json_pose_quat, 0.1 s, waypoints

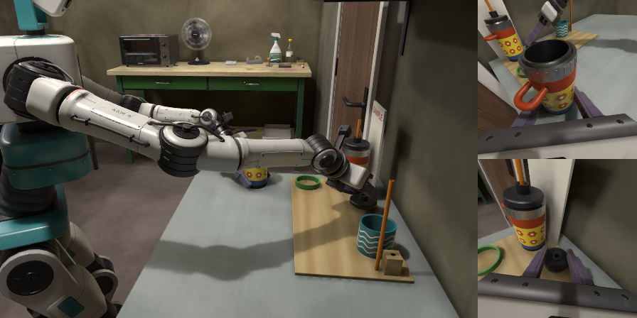R 763 -446 48, 77 12 -63, 16 -99 0, 50. L 583 -187 18, 23 -79 -58, -96 -28 0, 73. Camera 75 -1028 489, 43 82 -38, 88 -47 -1
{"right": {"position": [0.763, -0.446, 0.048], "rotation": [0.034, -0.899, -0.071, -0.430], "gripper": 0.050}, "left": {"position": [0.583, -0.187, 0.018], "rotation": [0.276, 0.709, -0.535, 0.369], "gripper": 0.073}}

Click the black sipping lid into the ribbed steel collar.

{"right": {"position": [0.763, -0.446, 0.041], "rotation": [0.035, -0.900, -0.070, -0.429]}, "left": {"rotation": [0.278, 0.708, -0.535, 0.367], "gripper": 0.067}}
